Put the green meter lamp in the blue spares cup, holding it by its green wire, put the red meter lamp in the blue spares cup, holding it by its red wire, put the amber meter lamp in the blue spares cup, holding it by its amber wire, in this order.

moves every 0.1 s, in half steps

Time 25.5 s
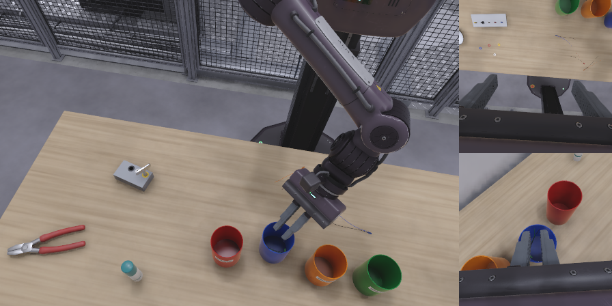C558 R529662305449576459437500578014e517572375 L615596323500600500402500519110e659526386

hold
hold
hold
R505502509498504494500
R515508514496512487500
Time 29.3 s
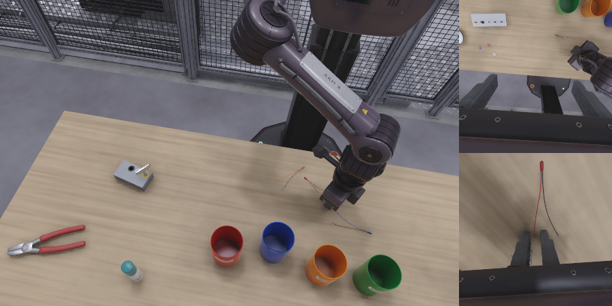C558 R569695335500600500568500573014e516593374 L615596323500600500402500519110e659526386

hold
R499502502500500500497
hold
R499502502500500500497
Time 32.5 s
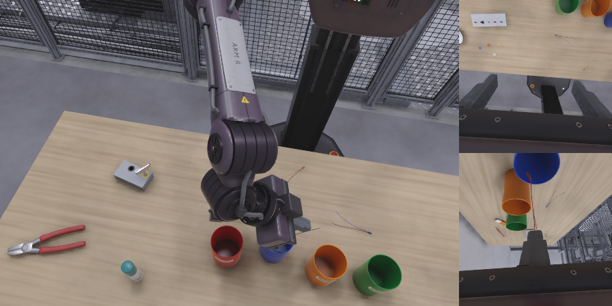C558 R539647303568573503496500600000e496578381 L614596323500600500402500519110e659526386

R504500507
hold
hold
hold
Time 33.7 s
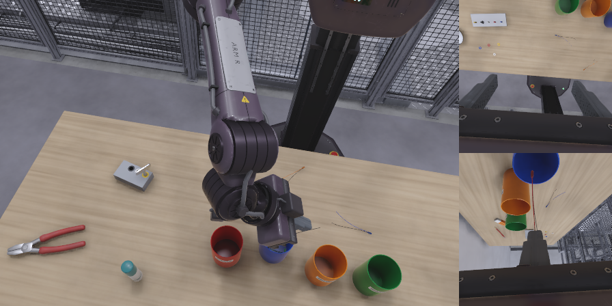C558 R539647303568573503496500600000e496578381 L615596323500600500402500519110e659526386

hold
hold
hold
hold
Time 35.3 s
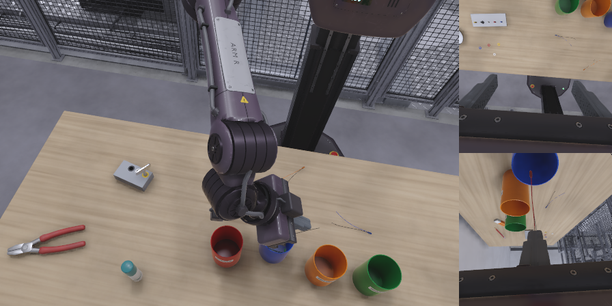C558 R539649304568573503496500600000e495578382 L615596323500600500402500519110e659526386

R493532512
R491552513
R486570510
R481576506
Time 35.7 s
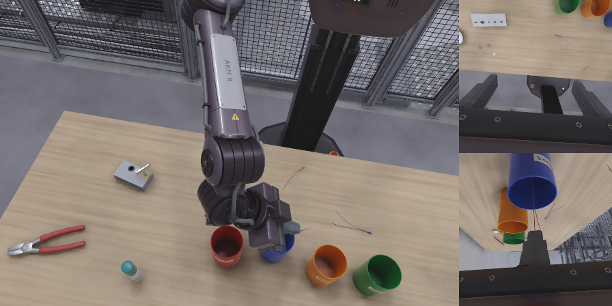C558 R536661305568573503496500600000e494584382 L614596323500600500402500519110e659526386

R481568506
R483554505
R489534505
R493520506
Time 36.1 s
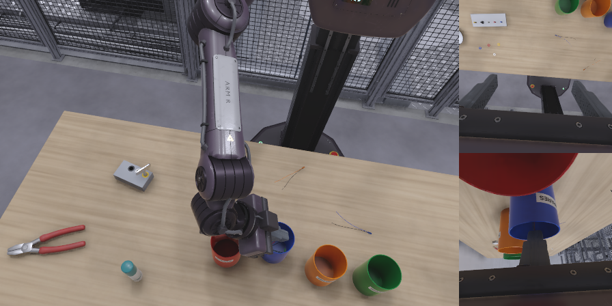C558 R533672305568573503496500600000e497591380 L614596323500600500402500519110e659526386

R495508506
hold
R501498504
hold
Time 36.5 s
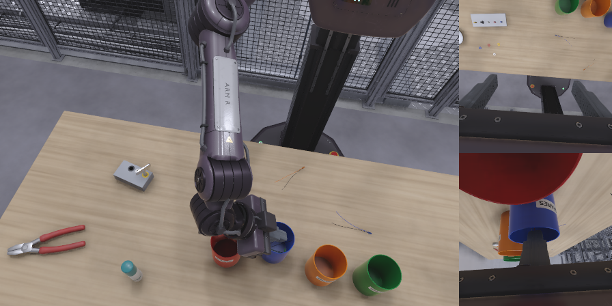C558 R532673306568573503496500600000e497592380 L614596323500600500402500519110e659526386

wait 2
R501498504500500500514
hold
R502498506
hold
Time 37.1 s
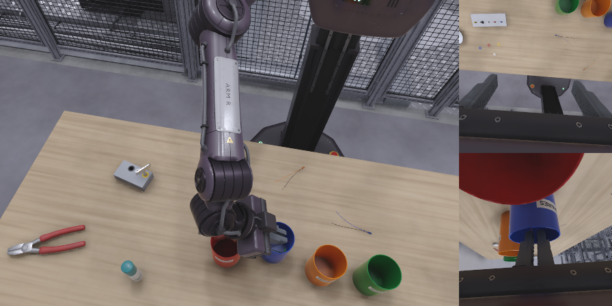C558 R532673306568573503496500600012e497592380 L614596323500600500402500519110e659526386

hold
hold
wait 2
R495480504
R489460503
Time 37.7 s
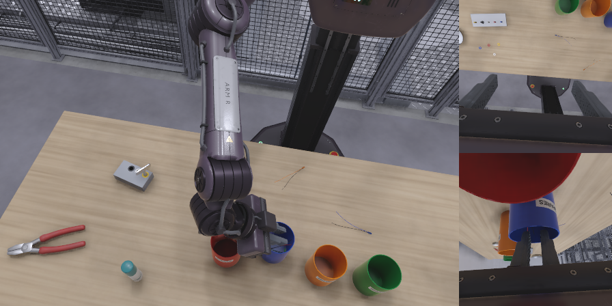C558 R532672305568573503496500600014e496591381 L614596323500600500402500519110e659526386

R487450504
R489454505
R495470506
hold
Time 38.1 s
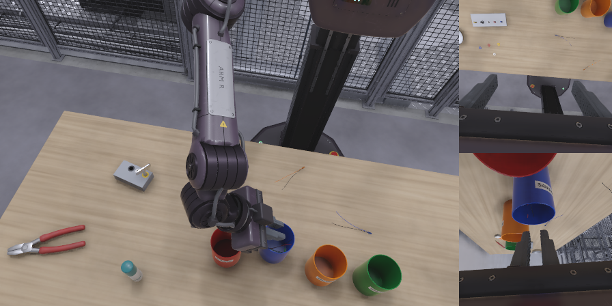C558 R529663305568573503496500600014e494586382 L614596323500600500402500519110e659526386

R501498504
hold
hold
hold
hold
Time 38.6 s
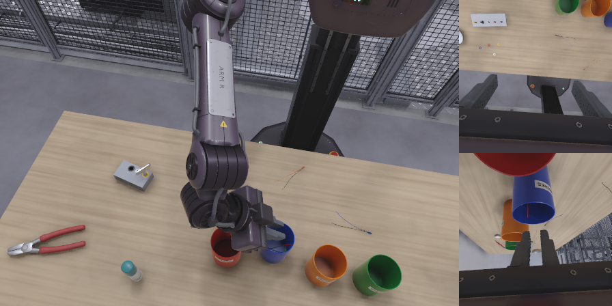C558 R529663305568573503496500600014e494586382 L614596323500600500402500519110e659526386

hold
R503502516497498505500
R505508530495496512500
R507514552494492521500e457476525
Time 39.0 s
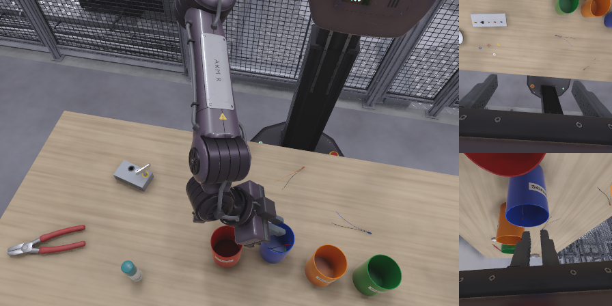C558 R530664309563578503494502600014e491584384 L615596323500600500402500519110e659526386

R510522574491488532500
R513534590487484541500
R513544600489482547500
R515552604492480548500
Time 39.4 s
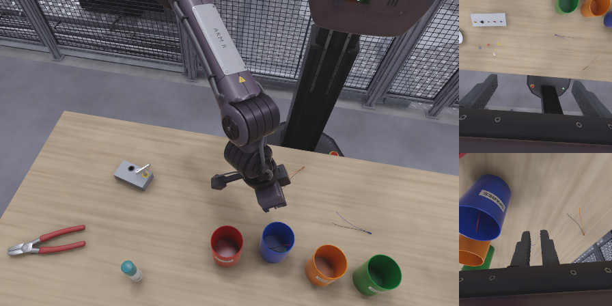C558 R532673329535594501480506598014e480578392 L614596323500600500402500519110e659526386

R513556600494480548500
R513552592494482543500e520490484
R511544578496482537500e532492474
R507532557497488526500
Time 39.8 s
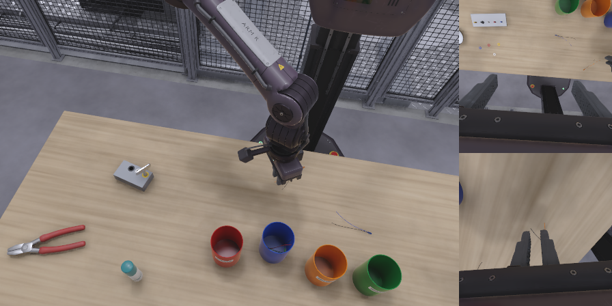C558 R535684348505600500466502594014e482576390 L615596323500600500402500519110e659525386

R505520536499494517500
R501508518
R502500506501498502500
hold
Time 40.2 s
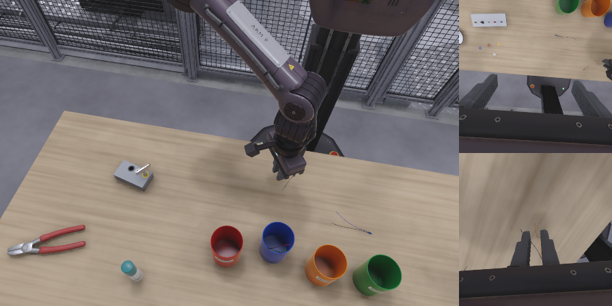C558 R535685351500600500464500593014e485576389 L615596323500600500402500519110e659525386

hold
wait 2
R498498501
hold
R500498500
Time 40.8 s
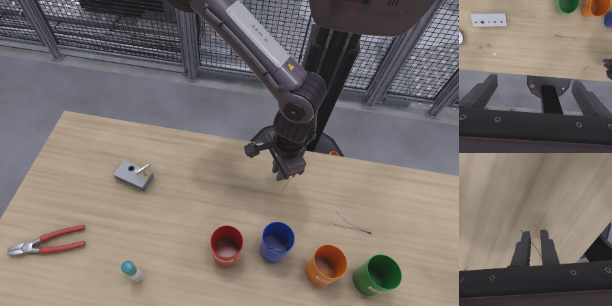C558 R535685351500600500464500593014e485576388 L615596323500600500402500519110e659525386

hold
hold
hold
R501512504
R501526504
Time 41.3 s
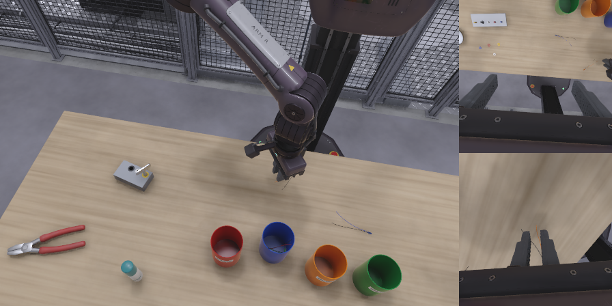C558 R535685350500600500464500593014e485577388 L615596323500600500402500519110e659525386

R501532502
R501534502
R501530504
R501522504
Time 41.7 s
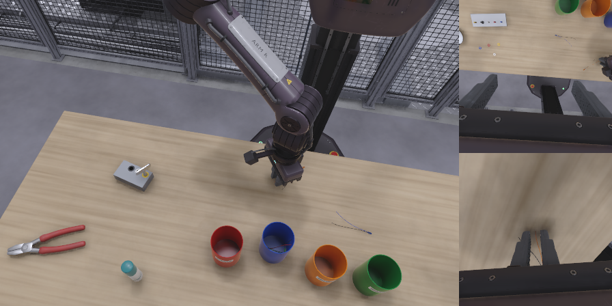C558 R535694351500600500464500593014e486581387 L614596323500600500402500519110e659525386

R501512502
R499508502
hold
R499506502
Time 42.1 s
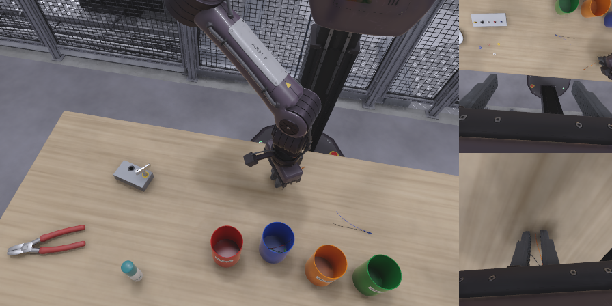C558 R535695351500600500464500593014e486582386 L615596323500600500402500519110e659525386

hold
hold
R499504502500500500497
R499502502500500500496
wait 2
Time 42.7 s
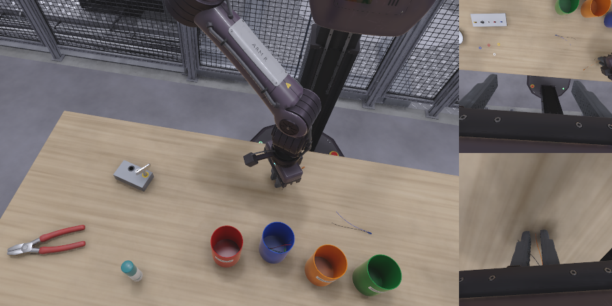C558 R535695351500600500464500593012e486582386 L615596323500600500402500519110e659526386

hold
R499502504500500500497
hold
R501502502500500500497
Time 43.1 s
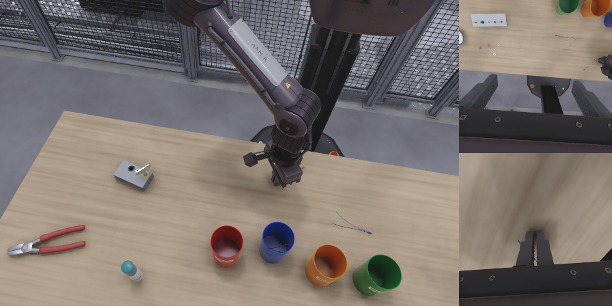C558 R535695351500600500464500593000e486582387 L615596323500600500402500519110e659525386

hold
hold
hold
hold
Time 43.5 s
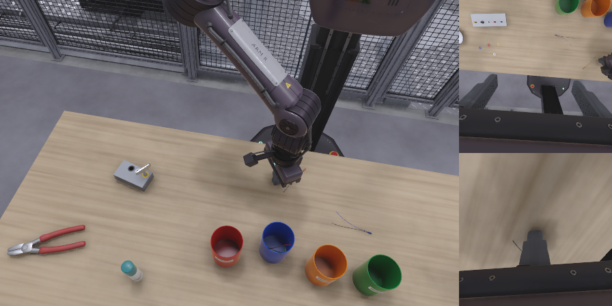C558 R535695351500600500464500593000e486582386 L615596323500600500402500519110e659525386

hold
hold
R501492502
R499478496499498502500
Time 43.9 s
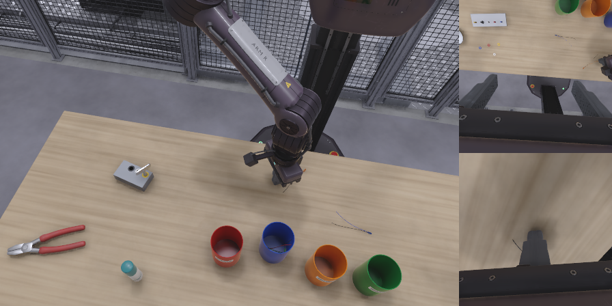C558 R535694350500600500464500593000e486582387 L614596323500600500402500519110e659526386

R495454483495496506500e510466497
R493436471493496511500
R488428453489494518500
R488426439485490521500
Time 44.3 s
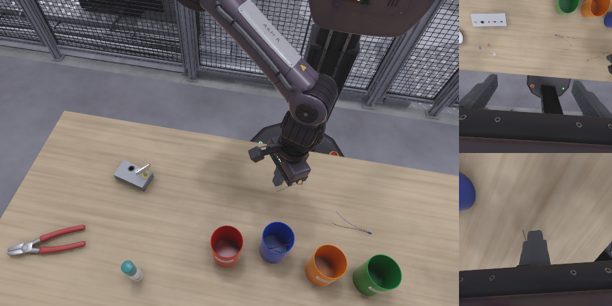C558 R533680342490599493459503591000e489573386 L614596323500600500402500519110e659526386

R484424432484490524500
R483424428483490526500
R483424428483490528500
R483424430485490527500e556464485
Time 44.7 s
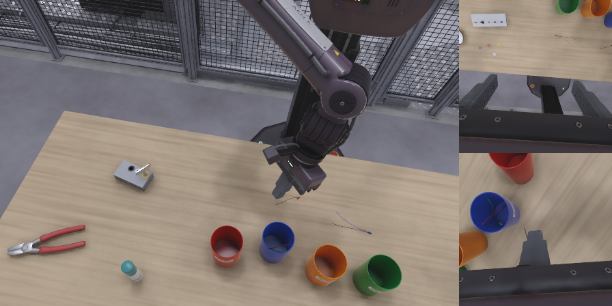C558 R529664325472594479451505587000e499564383 L615596323500600500402500519110e659526386

R483426430485490527500e559464488
R481430430485492527500
R481440430485492527500
R482454432487492527500
